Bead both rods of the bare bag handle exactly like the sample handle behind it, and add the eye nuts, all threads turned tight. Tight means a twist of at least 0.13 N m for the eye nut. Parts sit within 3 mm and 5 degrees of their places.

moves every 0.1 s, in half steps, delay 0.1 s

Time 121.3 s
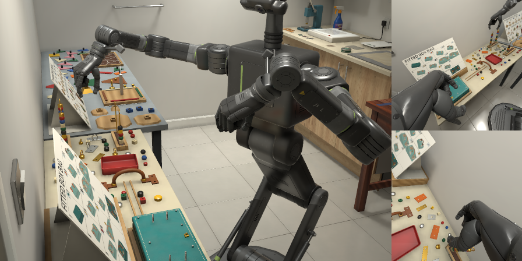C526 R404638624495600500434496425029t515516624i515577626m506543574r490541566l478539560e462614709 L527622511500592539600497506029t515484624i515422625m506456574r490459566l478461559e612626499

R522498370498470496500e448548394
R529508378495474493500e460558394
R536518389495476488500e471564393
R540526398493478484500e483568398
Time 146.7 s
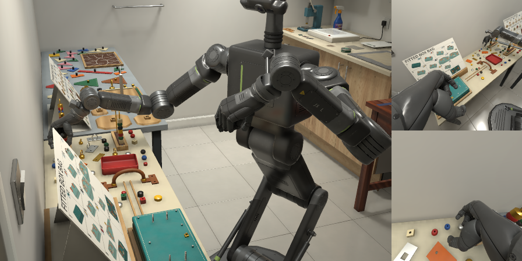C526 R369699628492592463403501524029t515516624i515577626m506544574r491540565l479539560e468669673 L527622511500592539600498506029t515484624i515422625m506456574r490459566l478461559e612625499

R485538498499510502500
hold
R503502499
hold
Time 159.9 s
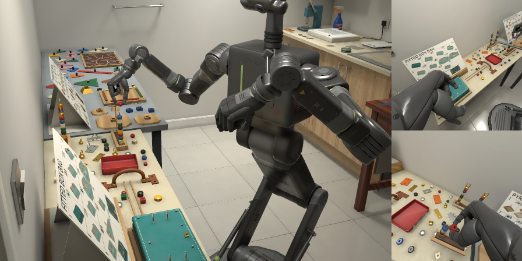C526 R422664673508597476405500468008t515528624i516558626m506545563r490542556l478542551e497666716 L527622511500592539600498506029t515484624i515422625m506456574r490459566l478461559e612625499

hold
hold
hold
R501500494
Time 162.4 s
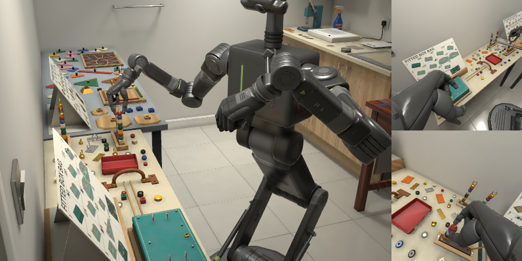C526 R423674668508597476405500468011t515526625i516560626m506545563r490541556l478542551e501670714 L527622511500592539600498506029t515484624i515422625m506456574r490459566l478461559e612625499

R500476500t500495499i499507499m500500502r500500501l500499501
R500454500t500491500i499513499r500499502l501498503
R498438499t500488500i500515499m500499507r500499506l501498505
R501442498t500492500i500511500m500499504r500499504
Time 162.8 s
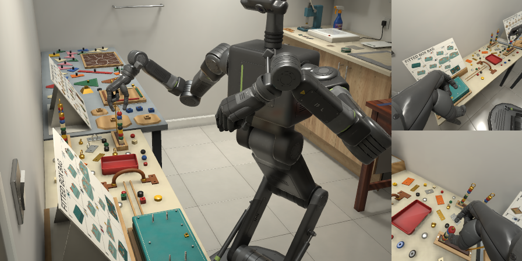C526 R423668669508597476405500468022t515520624i515570625m506545564r490541558l478540553e499669714 L527622511500592539600498506029t515484624i515422625m506456574r490459566l478461559e612625499

R501460498t500498500m500499508r500500503
Rr500500502l500500502
Rt500502500m500500505r500500502
Rr500500502l500500502
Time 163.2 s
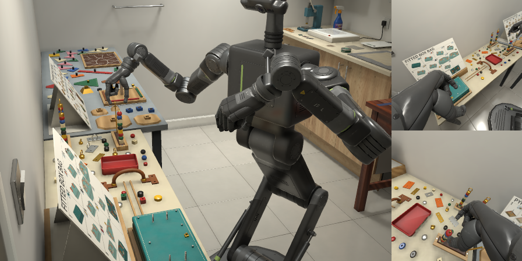C526 R423662669508597476405500468030t515515624i515577625m506543573r490540563l479539557e495665715 L527622511500592539600498506029t515484624i515422625m506456574r490459566l478461559e612625499

Rr500500502
R501500498497498498500t500505500i500495500r500500503l501500502
R502504501490494497500r500500502
R501512503483490493500t500505500i500495500
R502518504477484491500t500501500
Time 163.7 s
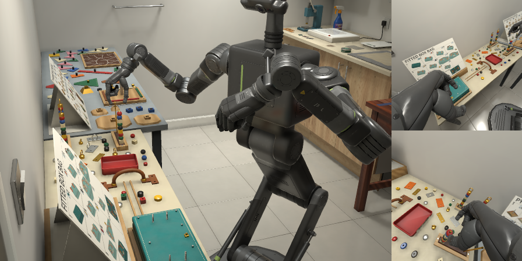C526 R423662668510596473406500466024t515519624i515574625m506544574r490540566l479539559e495666715 L527622511500592539600498506029t515484624i515422625m506456574r490459566l478461559e612625499

R502520504475482490500t501505499i501493499m500500499r500500499l500500499
R502516504477486491500t500500499i500499500m500500501r500500501l499500500
R502508501485492494500t500505499i500494499m500500499r500500499l500500499
Rt499499501i499502501m500500501r500500501l500500501
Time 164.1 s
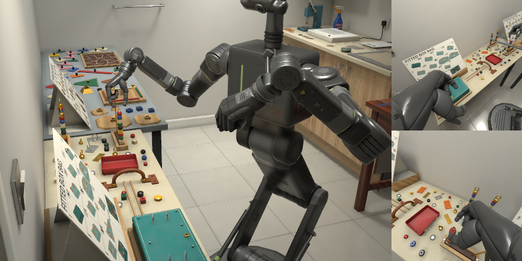C526 R424666669520589459410500456018t515523624i516570625m506543574r490540566l478539559e496669712 L527622511500592539600498506029t515484624i515422625m506456574r490459566l478461559e612625499

R501500498i500501500l501500500
hold
hold
R501518498
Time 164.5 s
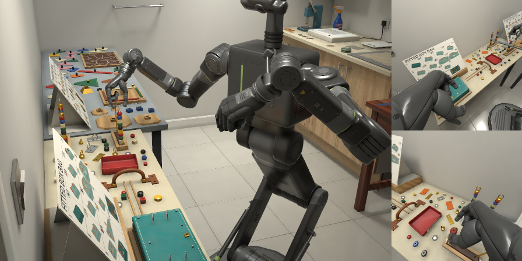C526 R424666669521588458411500455019t515522625i515570625m506543574r490540566l479539560e496670712 L527622511500592539600498506029t515484624i515422625m506456574r490459566l478461559e612625499

R501538498
R501552498
R500554500
R501554498
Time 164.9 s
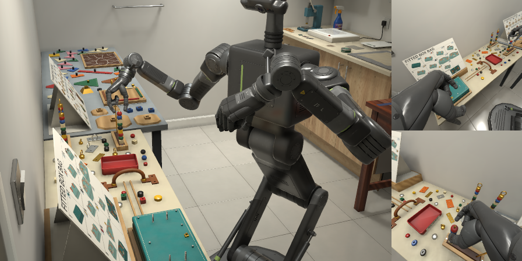C526 R424674669521588458411500455019t515522625i515570625m506543575r490540566l479539559e500673710 L527622511500592539600498506029t515484624i515422625m506456574r490459566l478461559e612625499

R501548498
R501528498
hold
R500498500
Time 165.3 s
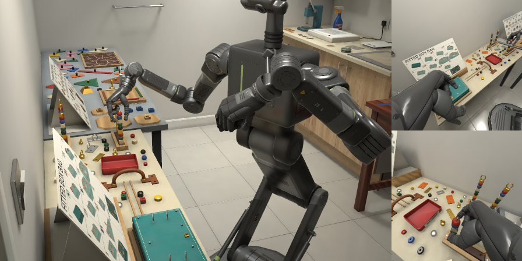C526 R424682669521588458411500455019t515522625i515570625m506543575r490540566l479539559e503675709 L527622511500592539600498506029t515484624i515422625m506456574r490459566l478461559e612625499

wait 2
Rt500506500i499496500
hold
Rt501506500i500496500
Rt500505500i500495500
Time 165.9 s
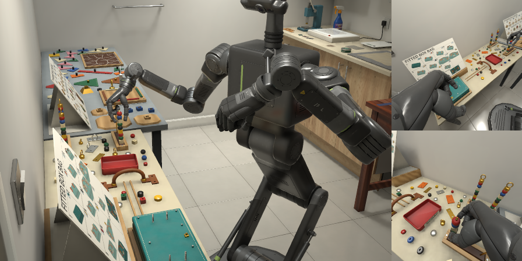C526 R424682669521588458411500455013t515527625i515567625m506543575r490540566l479539559e503675709 L527622511500592539600498506029t515484624i515422625m506456574r490459566l478461559e612625499

Rt500505500i500495500
R501498498500502500500t500505500i500495500
Rt500505500i501495500
Rt500502499i500498499
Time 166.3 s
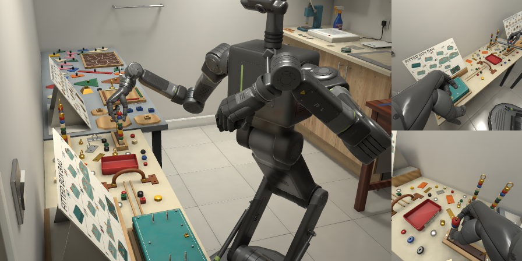C526 R424682669520588458410500456006t515532625i515563626m506543575r490540566l479539559e503675709 L527622511500592539600498506029t515484624i515422625m506456574r490459566l478461559e612625499

R500500500500504500500t500507497i501493497m500500498r500500498l500500499
R500500500500506500500t501513496i502488496m500500497r500500497l500500497
R501498498500508500500t501515495i502487496
R501498498500506500500m500500497r500500497l501500497
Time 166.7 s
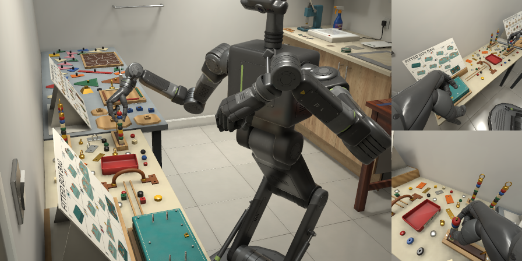C526 R424682669520588457409500458004t515533624i516562625m506544573r490540565l479539558e504676709 L527622511500592539600498506029t515484624i515422625m506456574r490459566l478461559e612625499

R503498499500508500500i502487496m500500497r500500497
Rt502513496m500500497r500500497l501501498
R501498498500504500500m500500497r500500497l500500498
hold
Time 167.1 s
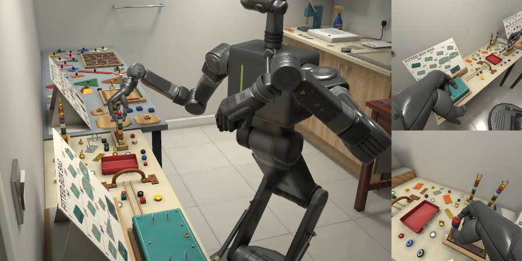C526 R424682669517588456407500462003t515534624i516562625m506544569r490540561l479539555e505677709 L527622511500592539600498506029t515484624i515422625m506456574r490459566l478461559e612625499

Rm500500497r500501497l500500498
hold
Rm500500497l500501498
Rt501506498i501493498m500500499l500500499
R500498500t500499500i500499500m500500502r500499501l500500501
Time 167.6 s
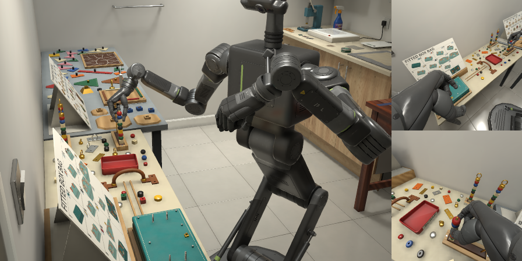C526 R424682669517588456407500463004t515534624i516562625m507544566r490541558l479540552e505677708 L527622511500592539600498506029t515484624i515422625m506456574r490459566l478461559e612625499

Ri500501500m500500502
Rt500499500i500502500
Rt500499500i500502500
Rt500497500i500503500
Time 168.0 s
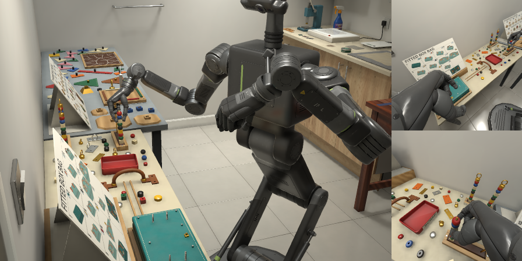C526 R424682669517588456407500463007t515532624i516564625m507544567r491540559l478540553e505677708 L527622511500592539600498506029t515484624i515422625m506456574r490459566l478461559e612625499

Rt500491500i500508500m500500502r500500502l500500502
Rt500491500m500501503l500500503
R501488498m500501504r500501504l500500503
R501468498m500499505r500501504l500500503
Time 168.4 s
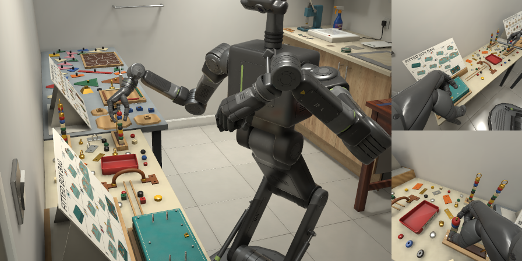C526 R424682669517588456407500463017t515525624i516570625m507544569r491540560l478540555e505677709 L527622511500592539600498506029t515484624i515422625m506456574r490459566l478461559e612625499

R501442498
R500420500i499500500l500500502
R500416500m500500501r499500502
R501428498
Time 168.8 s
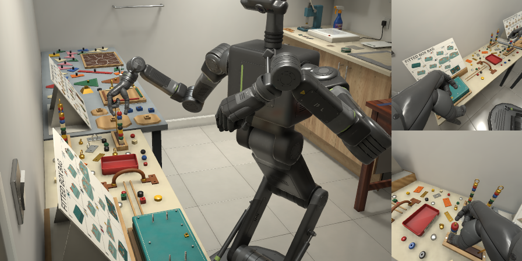C526 R424670669517588456407500463020t515522624i515572625m507543573r491541564l478540558e499672711 L527622511500592539600498506029t515484624i515422625m506456574r490459566l478461559e612625499

R501450498l501500501
Rr500500501
Rl501499501
R501498498
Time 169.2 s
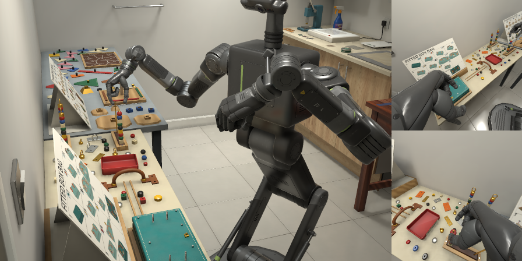C526 R424662669517588456407500463021t515522624i515572625m507543574r490540566l479540559e496669712 L527622511500592539600498506029t515484624i515422625m506456574r490459566l478461559e612625499

hold
R503498499500502500500t500497500i500502500
R515502511503510499500t500496500i500503500
R529508526503522499500
R551516543503536499500
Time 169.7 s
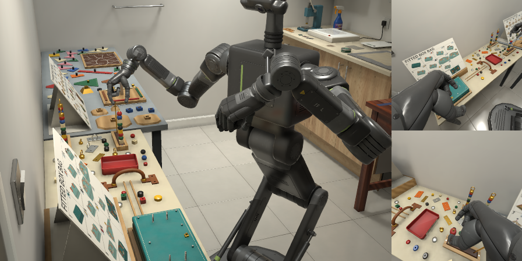C526 R426663671514589456405500469025t515519624i515575625m507543574r490540566l479539560e500671713 L527622511500592539600498506029t515484624i515422625m506456574r490459566l478461559e612625499

R562528552504548500500
R558560547505556499500
R541590533505560499500
R527608518505560499500
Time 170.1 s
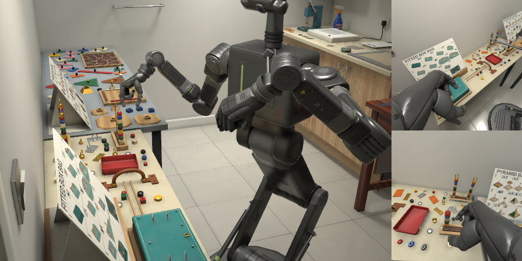C526 R435671680501590456400501500026t515518624i515575625m507543574r490540566l479539560e514678710 L528622512500592539600498506029t515484624i515422625m506456574r490459566l478461559e612625499

R519614511507560500500
R515612506507558500500
R511602504505554499500
R508582502505546499500
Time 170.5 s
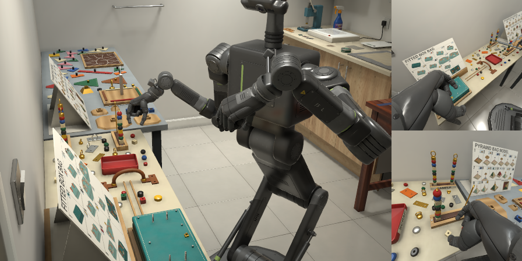C526 R439693682484591462408501539026t515518624i515575625m507543574r490540566l479539560e535688696 L528622511500592539600498506029t515484624i515422625m506456574r490459566l478461559e612625499

R504558500505532499500
R502532501503518499500
hold
hold
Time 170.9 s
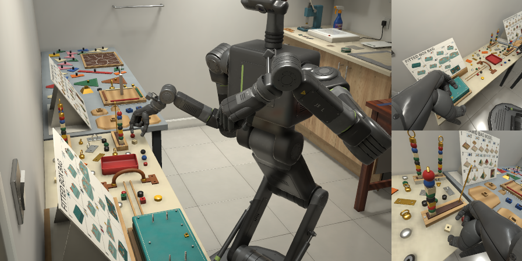C526 R440704683478592467418500557026t515518624i515575625m507543574r490540566l479539560e542692682 L528622511500592539600498506029t515484624i515422625m506456574r490459566l478461559e612625499

hold
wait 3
R497500501
R496500502
hold
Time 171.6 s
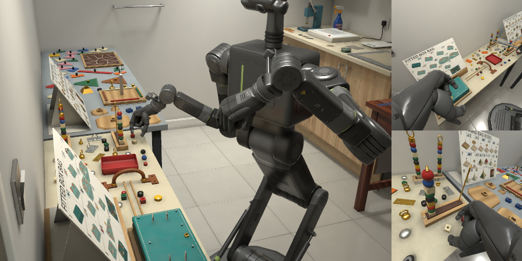C526 R439704683478592468418500557026t515518624i515575625m507543574r490540566l479539560e542692682 L528622511500592539600498506029t515484624i515422625m506456574r490459566l478461559e612625499

hold
hold
R496510495500498500500t500504500i500497500
R492520491500494500500t500506500i500495500e506496510
R491528488i500495500e508492523
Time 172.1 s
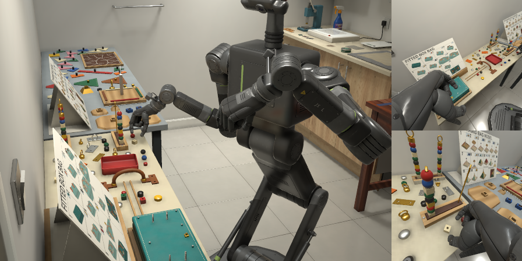C526 R439705683478592467417500556023t515520624i515574625m507543574r490540566l479539560e542692683 L528622511500592539600498506029t515484624i515422625m506456574r490459566l478461559e612625499

R491530488500496500500t500504500i500495500e509488533
R491526488t500504500i500495500e506490526
R494520490i500494500e504492521
R497510494t500504500i500494500e502492517
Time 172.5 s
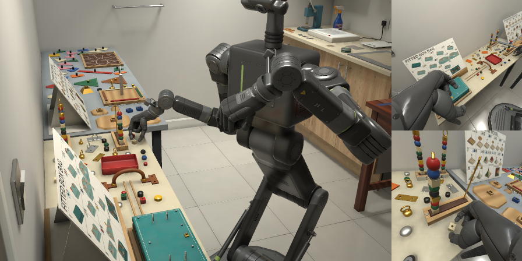C526 R437710681479592467416500554015t515526624i515568626m507543574r490540566l479539560e543690688 L528622511500592539600498506029t515484624i515422625m506456574r490459566l478461559e612625499

R498506496t500504500i500494500e501492519
R497502498t500504500i501494500e500490521
Rt500504500i501494500e500490523
Rt500504500i501494500e500490523
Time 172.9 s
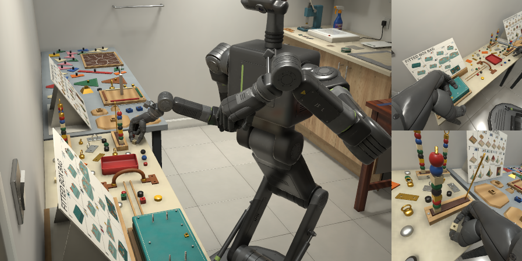C526 R437712680479592467416500554007t515530624i516561626m507543574r490540566l479539560e544688692 L528622511500592539600498506029t515484624i515422625m506456574r490459566l478461559e612625499

R500498500t500504499i500495498r500500499l500500499e500490523
R500496500t501510497i502490496m500500497r500500497l500500498e499490522
R500494500t501515495i502486494l501500497e499488525
R503478506i502487495m500500497r500500497e499478541
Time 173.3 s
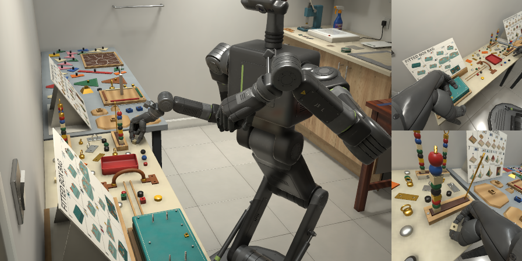C526 R437711680479592467416500554006t515530625i516559625m507543573r490540565l479539559e544687695 L528622511500592539600498506029t515484624i515422625m506456574r490459566l478461559e612625499

R507460516i502486495m500500497r500500497l501501497e498466556
R505440519500496500500m500500497r500500497e490466557
R500426516500490500500t502514496m500500497r500500497l500500498e481468554
R492406514500474500500m500500497r500500497l500500498e465456570
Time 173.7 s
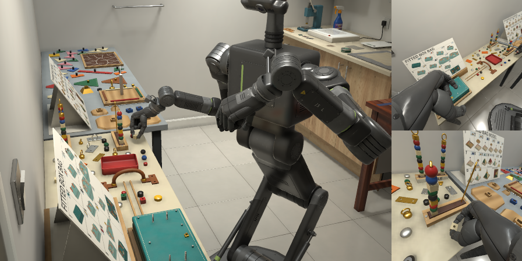C526 R438705682479592467415500553005t515531624i516559625m507544569r490540561l479540555e543681705 L528622511500592539600498506029t515484624i515422625m506456574r490459566l478461559e612625499

R486390513501458498500e449446577
R478380515501446498500m500500497r500501497l500501498e433436577
R469376517500442500500
R456380525500440500500
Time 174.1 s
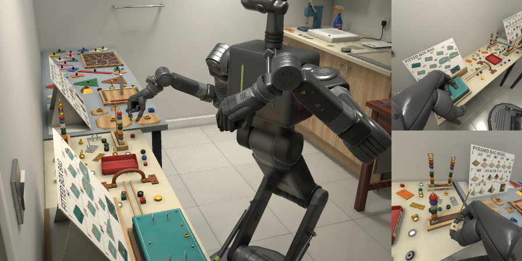C526 R435681686490592463404500526005t515531624i516559625m507544565r490541558l479540553e530668722 L528622511500592539600498506029t515484624i515422625m506456574r490459566l478461559e612625499

R441392531498440499500m500501498r500501499l500501499
R422430543498442499500
R408470551497446501500
R420498546499458502500r499501499l500501499
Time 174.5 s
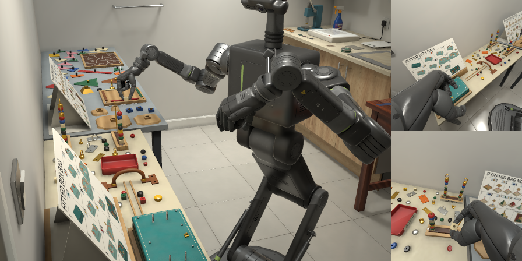C526 R426664692504592461400501491005t515531624i516559625m507545563r490542557l478541552e514657729 L528622512500592539600498506029t515484624i515422625m506456574r490459566l478461559e612625499

R442504533499470502500
R471504518502484501500
hold
hold
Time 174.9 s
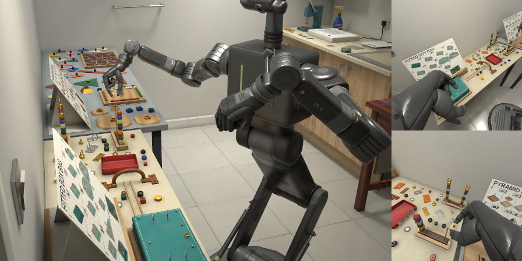C526 R413664699513592462405500468006t515531624i516559625m507545563r490542556l478542551e501651729 L527622512500592539600498506029t515484624i515422625m506456574r490459566l478461559e612625499

hold
hold
hold
hold
R500500496
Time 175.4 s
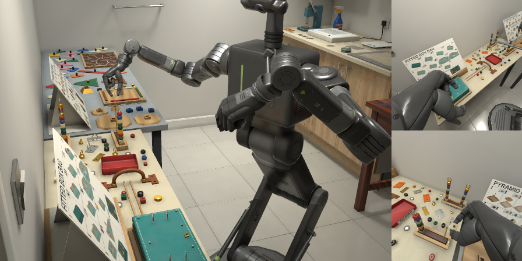C526 R413664699512592463405500468006t515531624i516559625m507545563r490542556l478542551e501651729 L527622512500592539600498506029t515484624i515422625m506456574r490459566l478461559e612625499

hold
R502498497
hold
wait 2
R501500491
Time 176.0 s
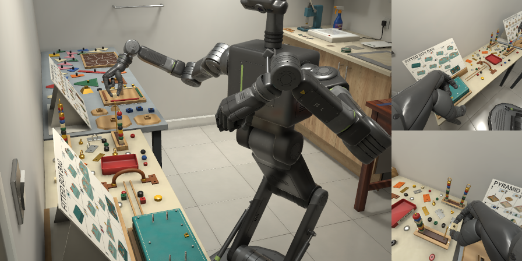C526 R414665699512592463405500468006t515531624i516559625m507545563r490542556l478542551e501651729 L527622512500592539600498506029t515484624i515422625m506456574r490459566l478461559e612625499

R502502485501500498500
R503504479501502498500
R505506480501502498500
R503508483
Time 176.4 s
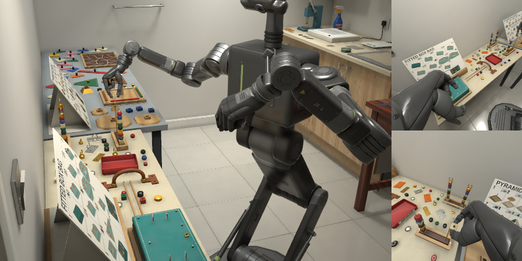C526 R414666696513592463405501469006t515531624i516559625m507545563r490542556l478542551e501651728 L527622512500592539600498506029t515484624i515422625m506456574r490459566l478461559e612625499

R503508488
R501510494
R502512497
R501512498
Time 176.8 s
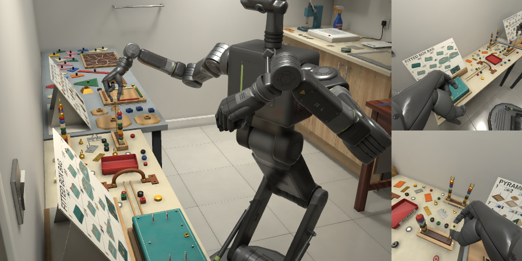C526 R414668695513592463405501469006t515531624i516559625m507545563r490542556l478542551e502652728 L527622512500592539600498506029t515484624i515422625m506456574r490459566l478461559e612625499

R499514497
R499526497
R499542497
R501560498
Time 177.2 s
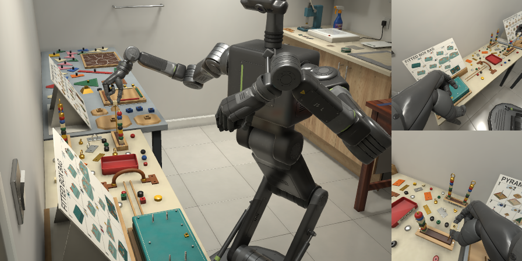C526 R414674695513592463405501469006t515531624i516559625m507545563r490542556l478542551e503654727 L527622512500592539600498506029t515484624i515422625m506456574r490459566l478461559e612625499

R501576498
R501586498
R501586498e515524490
R501584498
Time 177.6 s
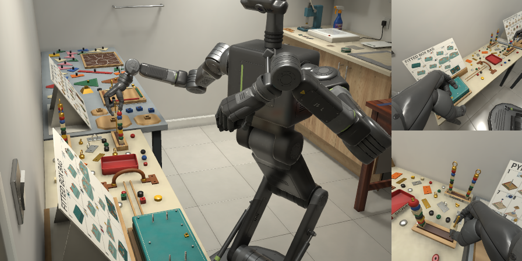C526 R414690695513592463405501469006t515531624i516559625m507545563r490542556l478542551e506660725 L527622512500592539600498506029t515484624i515422625m506456574r490459566l478461559e612625499

R501582498
R501570498500502500500
R501554498
R501526498
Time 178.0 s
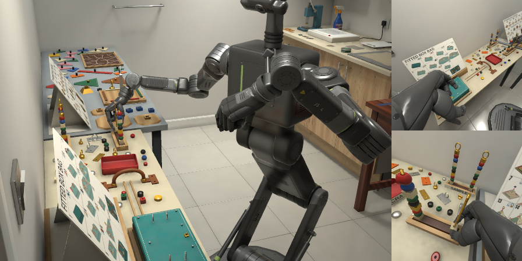C526 R414703695513592463405502470006t515531624i516559625m507545563r490542556l478542551e507663723 L527622512500592539600498506029t515484624i515422625m506456574r490459566l478461559e612626499

R501510498
hold
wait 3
R501496498
hold
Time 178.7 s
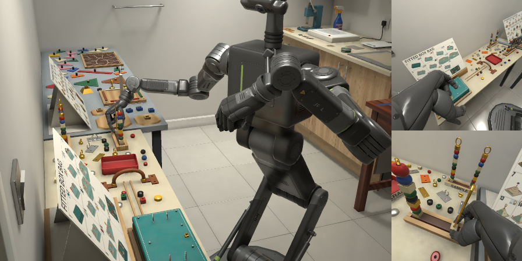C526 R414706695513592463405501470006t515531624i516559625m507545563r490542556l478542551e508665722 L527622512500592539600498506029t515484624i515422625m506456574r490459566l478461559e612626499

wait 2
Rt501508498i501493498
Rt501500500i500499500
Rt500499500i500501500
Rt500498500i500501500
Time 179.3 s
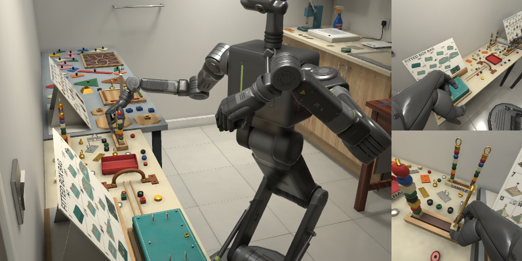C526 R414706695513592463405501470006t515530624i516560626m507545563r490542556l478542551e508664722 L527622512500592539600498506029t515484624i515422625m506456574r490459566l478461559e612626499

Rt500498500i500502500
Rt500498500i500503500
Rt500495500i500508500m500500502r500500503l501498502
Rt500496500m500499507r500499504l500499502
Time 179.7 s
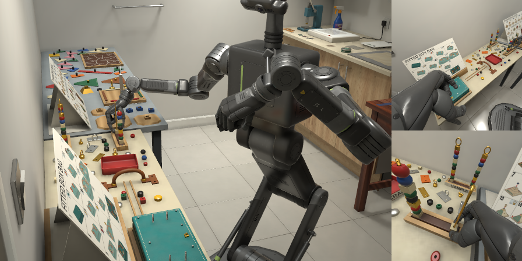C526 R414706695513592463405501470010t515528624i516562626m507545563r490542556l478542551e508664722 L527622512500592539600498506029t515484624i515422625m506456574r490459566l478461559e612626499

Rt500498500m499500505r500498507l500499504
Rm499500506l500499503
Rm499500505r500500504l501498504
R498500499i499500500m500499504r500500502l501499503
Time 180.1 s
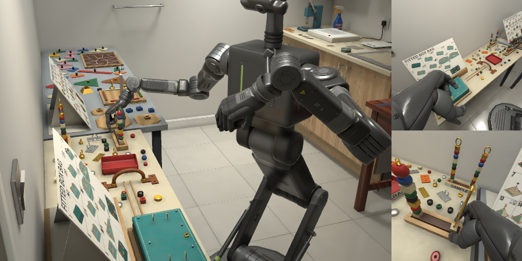C526 R414706695513592463405501470017t515524624i516569626m506544570r490540563l478540555e508664722 L527622512500592539600498506029t515484624i515422625m506456574r490459566l478461559e612626499

Rm500500502r500500502l501499504
R501502498m500500502r500500502l500500502
Rl500500502
R501500498m500500501
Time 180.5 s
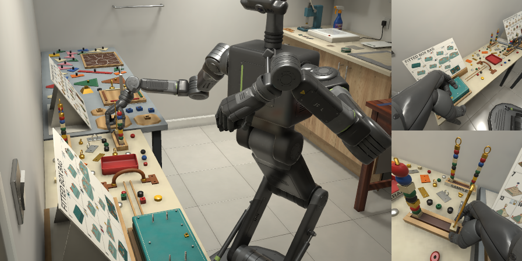C526 R414706695513592463405501470017t515525624i515569626m506544573r490540565l479539559e507665722 L527622512500592539600498506029t515484624i515422625m506456574r490459566l478461559e612626499

hold
hold
R501478498t500495500i500504500
R501454498t500492500i500508500
R501420498
